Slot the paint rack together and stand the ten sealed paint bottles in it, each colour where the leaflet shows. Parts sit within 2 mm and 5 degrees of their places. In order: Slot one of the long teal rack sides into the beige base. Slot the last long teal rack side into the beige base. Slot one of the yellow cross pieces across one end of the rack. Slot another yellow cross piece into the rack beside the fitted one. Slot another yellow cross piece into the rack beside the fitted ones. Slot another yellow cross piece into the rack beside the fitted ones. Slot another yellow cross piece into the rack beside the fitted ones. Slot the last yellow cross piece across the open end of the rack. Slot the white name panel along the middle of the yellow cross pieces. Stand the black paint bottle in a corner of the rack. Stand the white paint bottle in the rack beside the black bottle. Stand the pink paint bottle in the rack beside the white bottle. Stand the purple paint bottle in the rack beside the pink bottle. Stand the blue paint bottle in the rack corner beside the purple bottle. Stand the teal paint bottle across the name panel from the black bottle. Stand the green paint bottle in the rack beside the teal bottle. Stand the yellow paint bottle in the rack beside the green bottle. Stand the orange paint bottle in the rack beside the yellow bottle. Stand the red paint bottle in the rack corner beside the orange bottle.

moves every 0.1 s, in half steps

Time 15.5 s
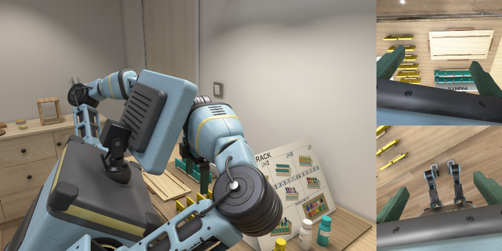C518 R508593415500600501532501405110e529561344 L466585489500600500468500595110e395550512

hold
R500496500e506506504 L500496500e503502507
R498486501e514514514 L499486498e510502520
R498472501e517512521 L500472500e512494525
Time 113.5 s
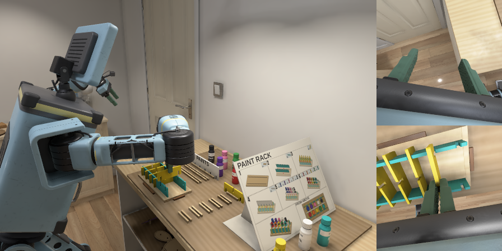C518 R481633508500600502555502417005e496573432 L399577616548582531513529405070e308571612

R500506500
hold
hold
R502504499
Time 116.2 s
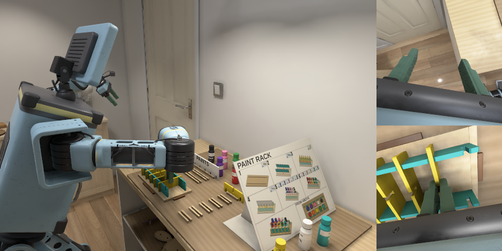C518 R482646509500600502555502416005e496579432 L399577616548582531513529405070e308571612

hold
hold
hold
R500498500
R500490500
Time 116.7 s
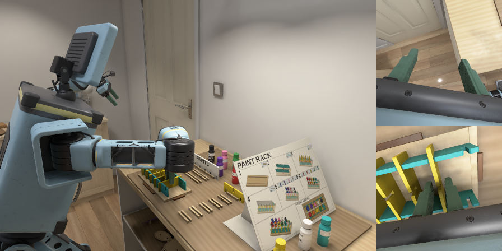C518 R482646509500600502555502416020e496579432 L399577616548582531513529405070e308571612

R500480500
R502466499
R506456498
R522462496499506498500
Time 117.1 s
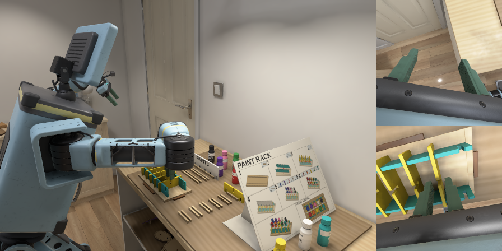C518 R482639508500600502555502416020e496576431 L399577616548582531513529405070e308571612

R540474493499512498500
R548488490498520501500
R548496490500528500500
R549500489500534500500
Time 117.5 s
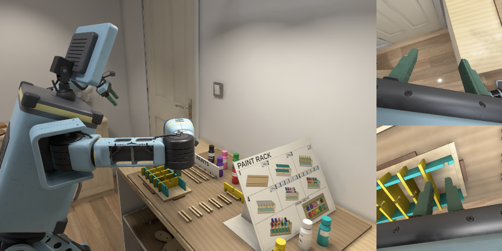C518 R491635506500600501542501409020e496575429 L399577616548582531513529405070e308571612

R551502488500538500500
R551504488500538500500
R551506488500538500500
R552506490500538500500
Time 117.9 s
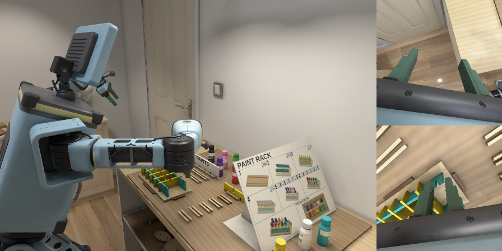C518 R503636504500600501515501401020e496576426 L399577616548582531513529405070e308571612

R552506490499538498500
R550506491499538498500e500496500
R551506488500538500500
R551504488500538500500
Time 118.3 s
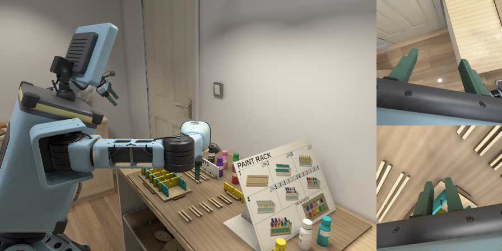C518 R514637502500600501486501401020e496575426 L399577616548582531513529405070e308571612

R551506488500538500500
R549506489499538498500
R551506488499538498500
R552504490500538500500
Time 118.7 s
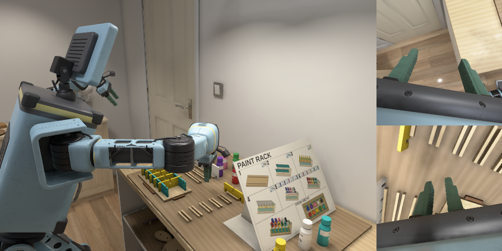C518 R525639499501600501459501409020e496577427 L399577616548582531513529405070e308571612

R552504490500536500500
R551506488500536500500
R551506488499538498500
R552506490499538498500
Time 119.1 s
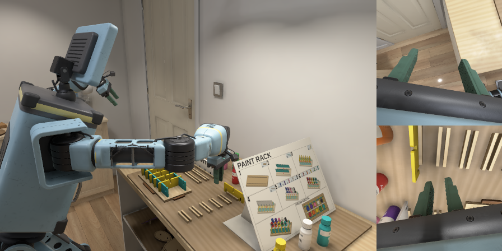C518 R536640497500600500435500424020e496578431 L399577616548582531513529405070e308571612

R552504490500538500500
R549504489500532500500
R548504490499526498500
R540504493499516498500
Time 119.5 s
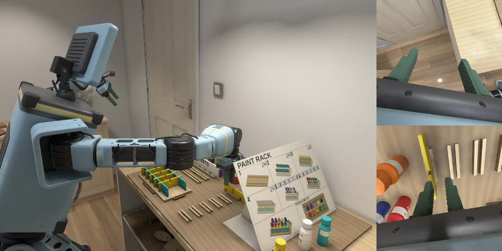C518 R547641494500600500418500442020e496579437 L399577616548582531513529405070e308571612

R532504494500508500500
hold
hold
R502500499
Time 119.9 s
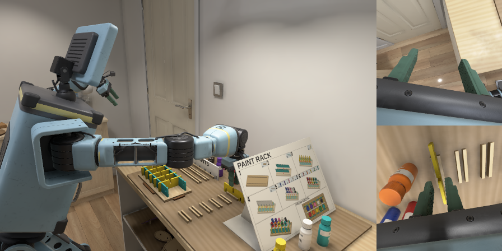C518 R551641494499600500416500445020e495580440 L399577616548582531513529405070e308571612

hold
R500500500
R498502501
R500512500
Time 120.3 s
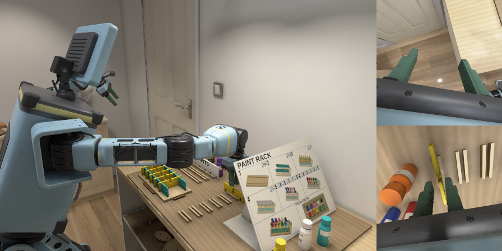C518 R551641493500600500417500445020e495580440 L399577616548582531513529405070e308571612

R500524500501500497500
R500534500
R500534500
R501528502
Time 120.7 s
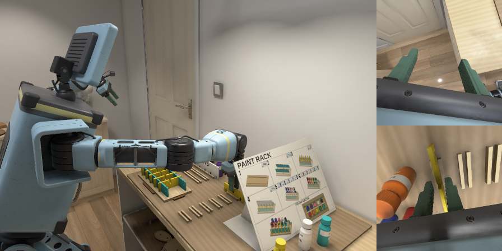C518 R551648493501600501416501445020e495583440 L399577616548582531513529405070e308571612

R501520502
hold
hold
R499500498500500500480
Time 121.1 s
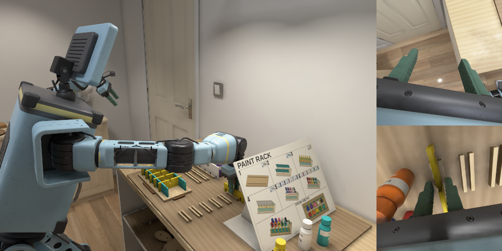C518 R551650494501600501416501445020e495584441 L399577616548582531513529405070e308571612

hold
R500500500
hold
hold
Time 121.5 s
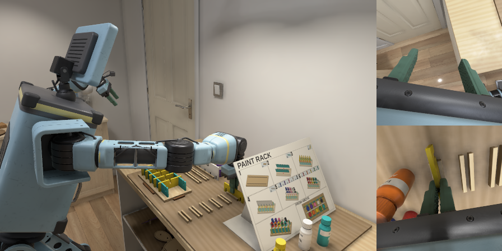C518 R551650494501600501416501445005e495584441 L399577616548582531513529405070e308571612

R500490500
R500476500
R500460500
R496450501
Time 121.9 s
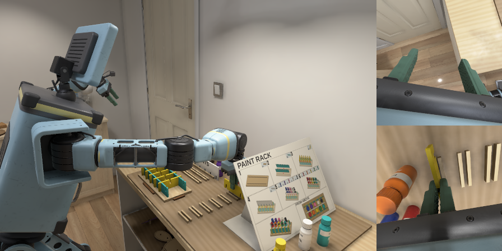C518 R551644494501600501417501445005e495582440 L399577616548582531513529405070e308571612

R486452501500496500500
R471460503500492500500
R460472501500484500500
R458480503501476502500e500482466
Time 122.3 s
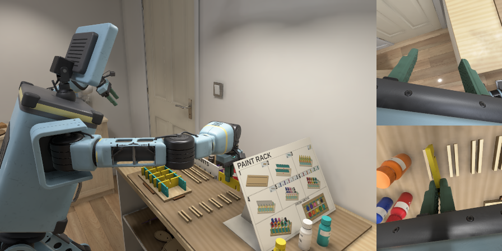C518 R544636494502600501422502438005e496577434 L399577616548582531512529405070e308571612

R458486503501470502500
R457488504501466502500
R452490504500462500500
R452490504500462500500
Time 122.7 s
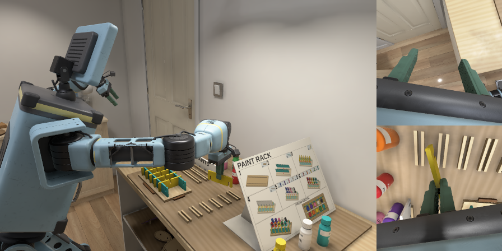C518 R535634495502600501441502419005e496575428 L399577616548582531512529405070e308570612

R452490504499462503500
R454492503499462503500
R453492506500462500500
R452492504500462500500
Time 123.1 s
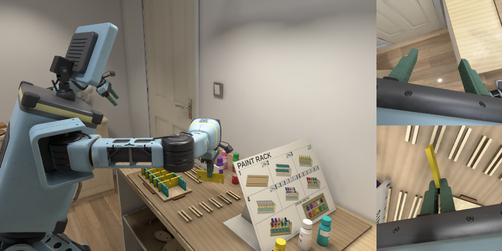C518 R526632496501600501462501407005e496574424 L399577616548582531513529405070e308570612

R452490504500462500500
R454492503501462502500
R454492503501462502500
R452492504498462501500
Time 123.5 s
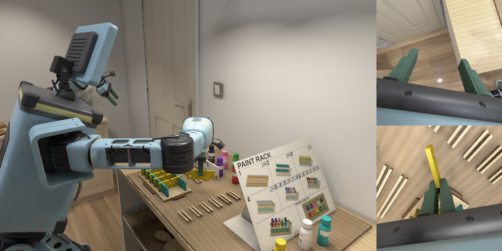C518 R514630497501600502494502400005e495573421 L399577616548582531513529405070e308570612

R452492504498462501500e499490498
R453492506500462500500e499488498
R452492504501462502500
R452494504501462502500
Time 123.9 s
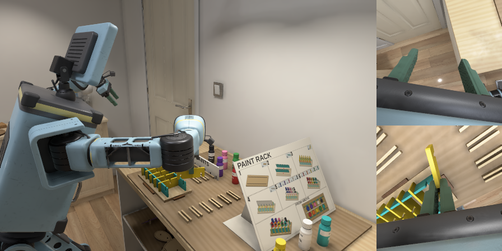C518 R504628498500600501522501403005e495572420 L399577616548582531513529405070e308570612

R454494503500462500500
R454496503500462500500
R455498505500466500500
R457500504500470500500
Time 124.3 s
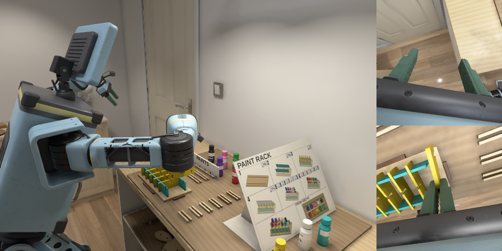C518 R494628499501600501548501412005e495571420 L399577616548582531513529405070e308570612

R458508503500478500500
R465520503501488502500
R475528501499494503500
R489530500
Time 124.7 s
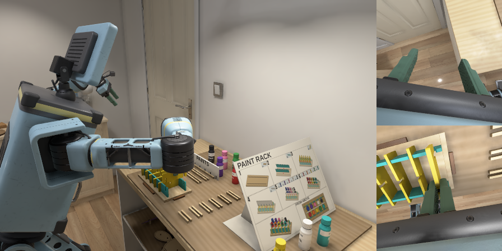C518 R487632499500600501555501417005e495573421 L399577616548582531513529405070e308570612

R498522501500500500500
R500510500
hold
R500500500
hold
R502502499
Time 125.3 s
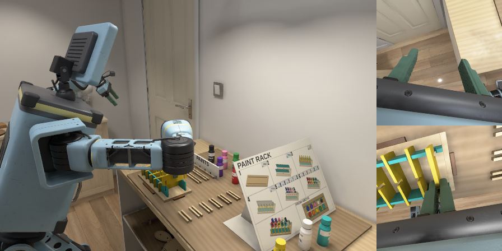C518 R487634499500600501555501417005e495575422 L399577616548582531513529405070e308570612

R502506499
R502510499
R501514502502500499500
R501518502
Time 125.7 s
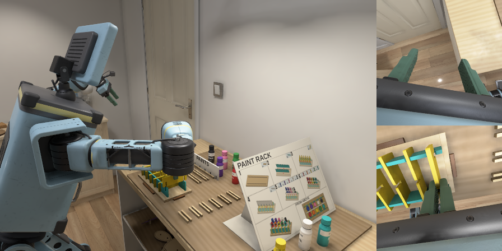C518 R488636499500600502555501417005e495576421 L399577616548582531513529405070e308570612

R500522500
R500528500
R500532500e501506502
R500530500
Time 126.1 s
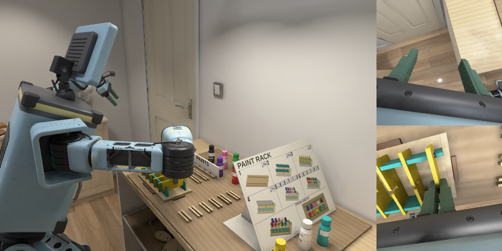C518 R488641499500600502555502417005e495578422 L399577616548582531513529405070e308570612

R500526500
R500524500
R500518500
R500510500
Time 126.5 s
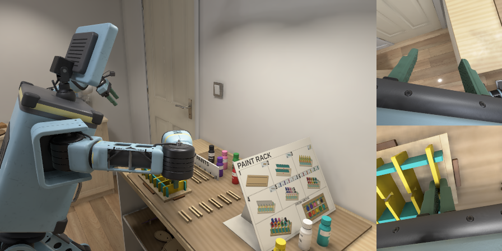C518 R488647499500600502555502417005e495580422 L399577616548582531513529405070e308571612

hold
hold
R500500500
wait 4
R500500500500500500515
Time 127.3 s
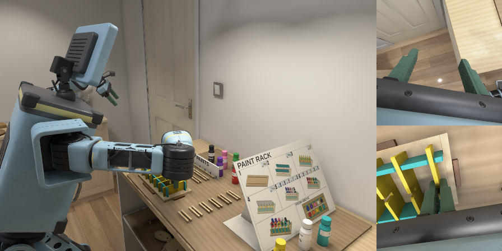C518 R488647499500600502555502417005e495580422 L399577616548582531513529405070e308571612

hold
hold
hold
R500496500
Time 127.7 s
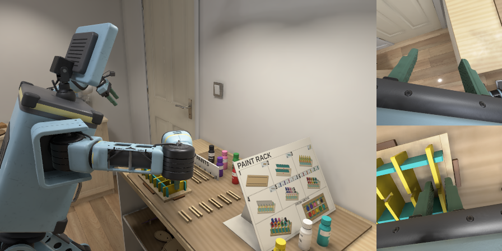C518 R488647499500600502555502417020e495580422 L399577616548582531513529405070e308571612

R500484500
R500468500
R500450500
R500440500
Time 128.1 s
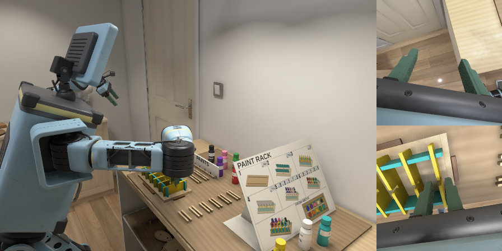C518 R488639499500600502555502417020e495577422 L399577616548582531513529405070e308571612

R500436500
R500446500
R501460502
R500476500
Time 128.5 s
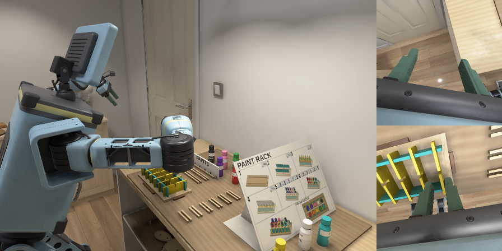C518 R488629499500600502555502417020e495572421 L399577616548582531513529405070e308571612

R500488500
hold
hold
hold
B501498503
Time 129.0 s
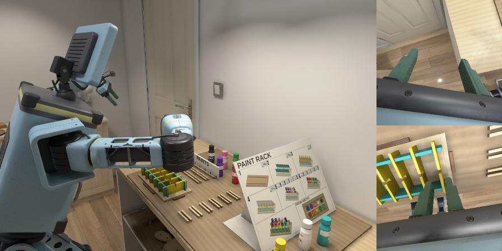C518 R488628499500600502555502417020e495572421 L399577616548582531513529405070e308571612

B504493514
B509485530
B514477544
B517472553
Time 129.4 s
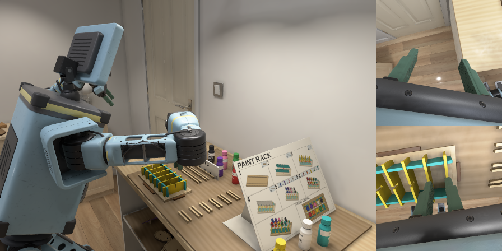C518 R492628508500600502563501423020e505572429 L393577615545582536522529407070e303571604

B519471557
B518473555
B515477547
B510483534
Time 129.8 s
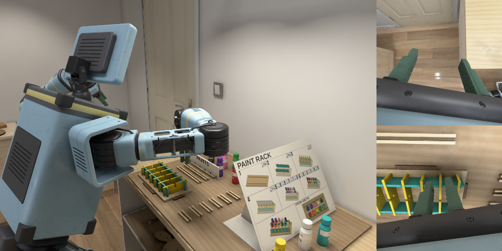C518 R499628522499600502574502433020e524572446 L384577612539582542536529411070e296571587

B505491518
hold
hold
hold
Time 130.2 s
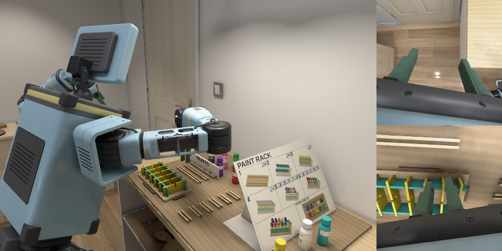C518 R498628523500600502576501435020e527572450 L382577612538582543538529412070e295571583

hold
hold
hold
hold
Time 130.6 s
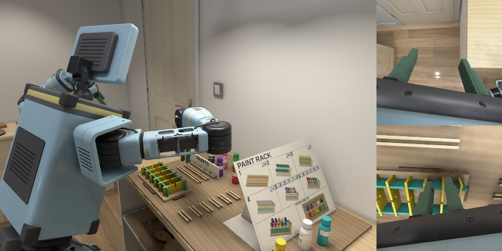C518 R499628523500600502576502435020e527572450 L382577612538582543538529412070e295571584

R506502509500504500500
R513504516500510500500
R514504520500518500500
R512504519500526500500
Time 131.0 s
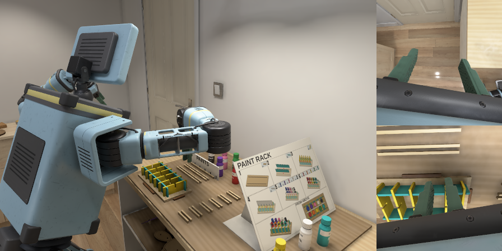C518 R501628527500600502569502427020e527572452 L382577612538582543538529412070e295571583

R512504519500532500500
R514504518499536498500
R514506520499538498500
R514506520500538500500
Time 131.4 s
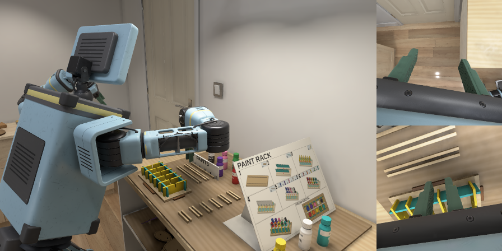C518 R504629531500600501547501412020e526573455 L382577612538582543538529412070e295571584

R514504520500536500500
R514504520500538500500
R514504518500538500500
R514504518500538500500
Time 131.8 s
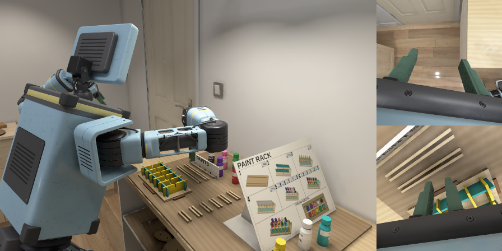C518 R507630535500600501520501402020e525574459 L382577612538582543538529412070e295571584

R514504520499538498500e495494515
R514504520499538498500
R512504521500536500500
R514506518500538500500
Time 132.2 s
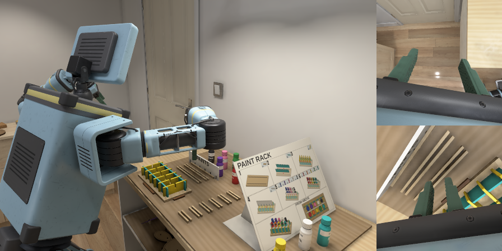C518 R510631539500600500492500400020e524573463 L382577612538582543538529412070e295570583

R514504520502538499500
R514504520502536499500
R514504520500538500500
R512504521500538500500
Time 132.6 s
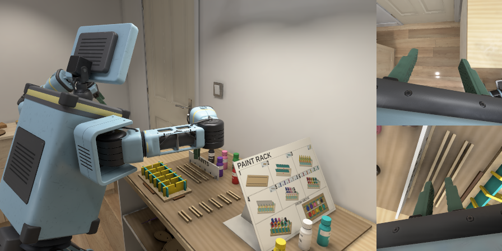C518 R513632544500600501464501407020e523574466 L382577612538582543538529412070e295570583

R512504521500538500500
R514506518500538500500
R514506518500538500500
R514504520499536498500
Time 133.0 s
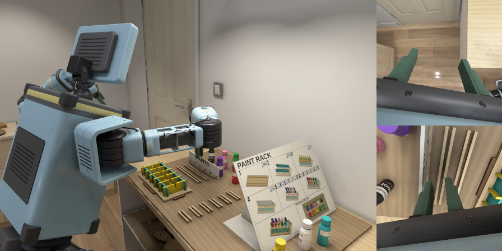C518 R515633547500600500442500418020e521575470 L382577612538582543538529412070e295570583

R514504520499536498500
R512504521500536500500
R514504518502532499500
R512502519502528499500
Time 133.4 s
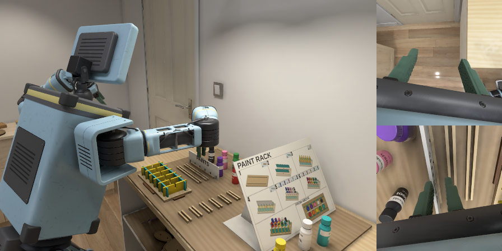C518 R519634552500600500421500438020e519576474 L382577612538582543538529412070e295570583

R514504518500520500500
R511504517500512500500
R506502510
hold
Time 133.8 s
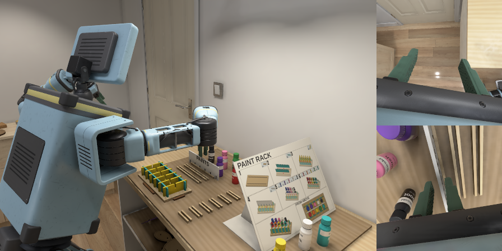C518 R521635555500600500417500445020e518576477 L382577612538582543538529412070e295570583

hold
R500512500
R500524500
R500534500
R500534500502500499500
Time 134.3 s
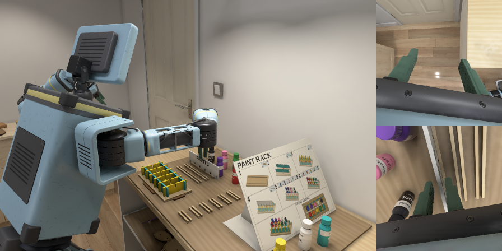C518 R521639555500600500417500445020e518578477 L382577612538582543538529412070e295570583

R500528500
R500520500e500502500
hold
R500502500
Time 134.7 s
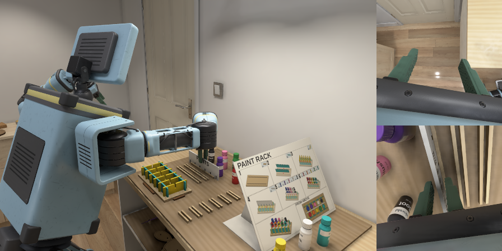C518 R521643555500600501417501445020e518580477 L382577612538582543538529412070e295570583

hold
R500500500500500500480
hold
hold
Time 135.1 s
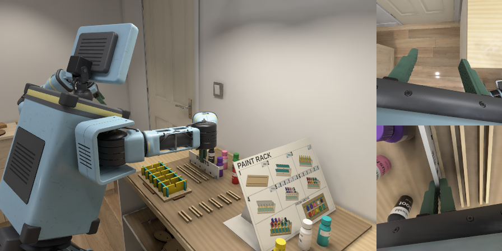C518 R521643555500600501417501445006e518580477 L382577612538582543538529412070e295570583

hold
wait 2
R500494500
R500480500
R500462500
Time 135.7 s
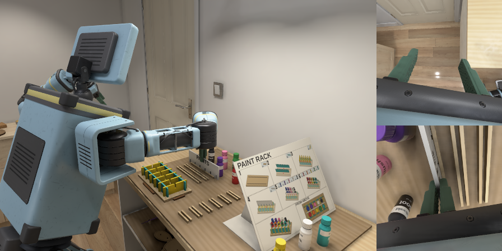C518 R521642555500600501417501445005e518579477 L382577612538582543538529412070e295570583

R497450499
R489450494
R476458483
R461464472
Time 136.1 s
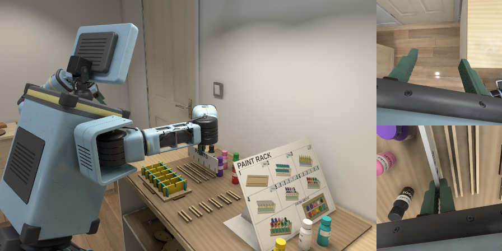C518 R518632553501600501417501445005e519574475 L382577612538582543538529412070e295570583

R445470464
R432474453
R421478447
R416478445
